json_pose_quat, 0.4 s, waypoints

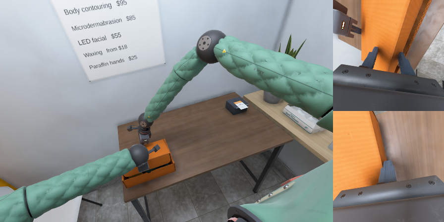R 773 244 74, 3 34 -94, 100 -9 0, 0. L 607 260 145, 46 -4 -89, -88 8 -46, 52. Base. Camera 100 245 856, 74 -22 -64, -37 -92 -12
{"right": {"position": [0.773, 0.244, 0.074], "rotation": [0.117, -0.727, -0.664, -0.129], "gripper": 0.000}, "left": {"position": [0.607, 0.260, 0.145], "rotation": [0.160, -0.656, 0.717, -0.175], "gripper": 0.052}, "base": [0.000, 0.000, 0.000]}

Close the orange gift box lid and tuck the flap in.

{"right": {"position": [0.772, 0.244, 0.073]}, "left": {"position": [0.606, 0.260, 0.134], "rotation": [0.170, -0.653, 0.714, -0.185], "gripper": 0.055}}
